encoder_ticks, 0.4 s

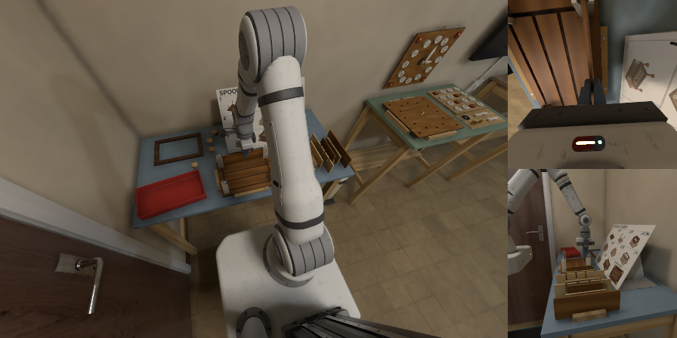R joints -3 34 117 0 29 -86, 528 28 69, 0 0 -100, 100 0 0, 5. Torso joints 538. Base. Camera -7 132 738, 54 -15 -83, -26 -97 0
2009,2438,3376,2048,2378,1065,5,538,0,0,2048

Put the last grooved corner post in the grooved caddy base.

2008,2439,3378,2048,2375,1065,17,538,0,0,2048
